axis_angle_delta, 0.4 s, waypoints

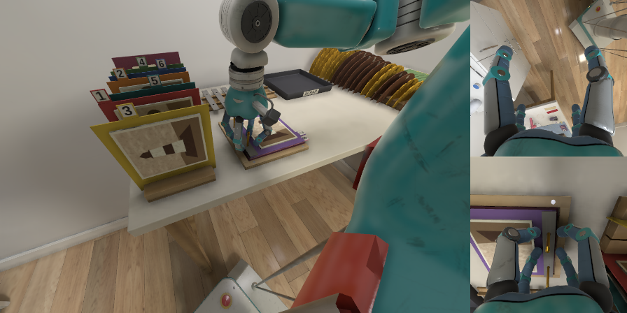R 320 -279 8, -3 -3 -100, 92 40 -3, 39, tips 0 -26 123, 26 0 123, 0 26 123, -25 0 123. L 344 467 347, 0 1 -100, 0 -100 -1, 126, tips 0 73 123, 73 0 123, 0 -73 123, -73 0 123. Base. Head -45 46. Camera 133 -57 248, 49 -49 -72, -71 -71 0

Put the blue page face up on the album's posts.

right position: 0.0 0.0 2.8; gripper: 3.9; thumb: 0.0 0.0 0.1; index: 0.0 0.0 0.1; middle: 0.0 0.0 0.0; ring: -0.1 0.0 0.0
left position: 0.0 0.0 0.0
base: 0.0 0.0 0.0
head: 0.1 0.0
